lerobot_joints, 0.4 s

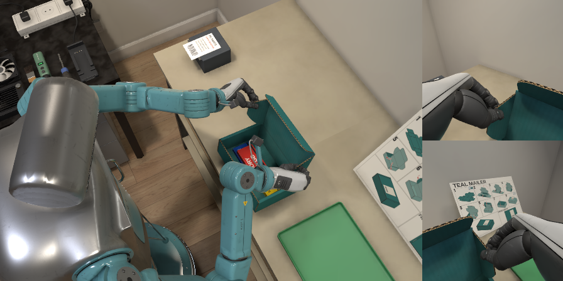R joints 45 17 -42 114 -7 -99 108, 582 -122 186, 55 38 -74, 57 -82 1, 0, tips 20 39 124, 20 52 124, 7 50 124. L joints 47 18 -44 114 -5 -99 110, 582 115 187, 54 -39 -75, -58 -82 0, 0, tips 18 -40 124, 21 -52 126, 7 -50 124. Torso joints 281. Base. Camera 232 -436 1209, 16 43 -89, 89 -44 -6
{"right_j1.pos": 45.1, "right_j2.pos": 16.8, "right_j3.pos": -41.6, "right_j4.pos": 114.0, "right_j5.pos": -7.0, "right_j6.pos": -98.6, "right_j7.pos": 107.9, "right_grip.pos": 0, "right_thumb_x.pos": 20.3, "right_thumb_y.pos": 38.8, "right_thumb_z.pos": 123.6, "right_index_x.pos": 20.4, "right_index_y.pos": 52.1, "right_index_z.pos": 124.5, "right_middle_x.pos": 7.4, "right_middle_y.pos": 49.6, "right_middle_z.pos": 123.8, "left_j1.pos": 47.1, "left_j2.pos": 17.8, "left_j3.pos": -43.8, "left_j4.pos": 113.6, "left_j5.pos": -4.6, "left_j6.pos": -98.8, "left_j7.pos": 110.0, "left_grip.pos": 0, "left_thumb_x.pos": 17.9, "left_thumb_y.pos": -39.7, "left_thumb_z.pos": 124.1, "left_index_x.pos": 20.9, "left_index_y.pos": -51.9, "left_index_z.pos": 125.8, "left_middle_x.pos": 6.6, "left_middle_y.pos": -49.7, "left_middle_z.pos": 123.8, "t1.pos": 280.7, "forward.pos": 0.0, "left.pos": 0.0, "turn_left.pos": 0.0}

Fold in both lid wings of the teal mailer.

{"right_j1.pos": 45.0, "right_j2.pos": 16.8, "right_j3.pos": -41.5, "right_j4.pos": 113.8, "right_j5.pos": -5.8, "right_j6.pos": -97.2, "right_j7.pos": 107.4, "right_grip.pos": 0, "right_thumb_x.pos": 18.3, "right_thumb_y.pos": 74.8, "right_thumb_z.pos": 103.6, "right_index_x.pos": 19.2, "right_index_y.pos": 28.2, "right_index_z.pos": 111.4, "right_middle_x.pos": 4.7, "right_middle_y.pos": 38.8, "right_middle_z.pos": 117.6, "left_j1.pos": 46.8, "left_j2.pos": 17.7, "left_j3.pos": -44.0, "left_j4.pos": 113.4, "left_j5.pos": -4.5, "left_j6.pos": -97.7, "left_j7.pos": 110.0, "left_grip.pos": 0, "left_thumb_x.pos": 20.2, "left_thumb_y.pos": -76.2, "left_thumb_z.pos": 102.7, "left_index_x.pos": 18.4, "left_index_y.pos": -23.6, "left_index_z.pos": 110.3, "left_middle_x.pos": 4.8, "left_middle_y.pos": -38.7, "left_middle_z.pos": 117.4, "t1.pos": 280.6, "forward.pos": 0.0, "left.pos": 0.1, "turn_left.pos": 0.0}
